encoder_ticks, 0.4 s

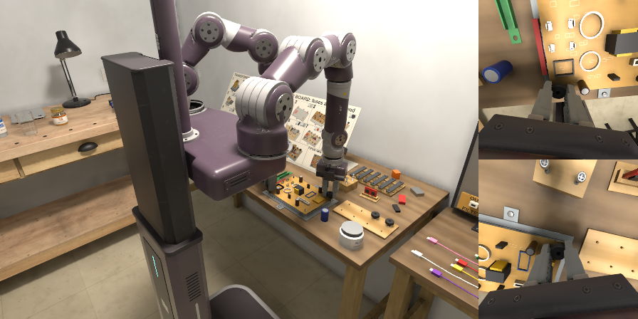R joints -8 62 18 99 29 -1 134, 409 -139 36, 4 0 -100, 42 -91 2, 24. L joints -33 36 60 85 -107 -1 -58, 285 38 39, -3 0 -100, -30 -95 1, 24. Torso joints 816. Base. Camera -385 -696 678, 52 71 -47, 79 -61 -5
1953,2750,2249,3177,2380,2039,3578,24,1670,2461,2736,3010,835,2038,1393,24,816,0,0,2048

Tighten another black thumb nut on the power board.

1953,2753,2243,3180,2378,2040,3575,34,1670,2464,2734,3010,836,2038,1395,39,816,0,0,2048
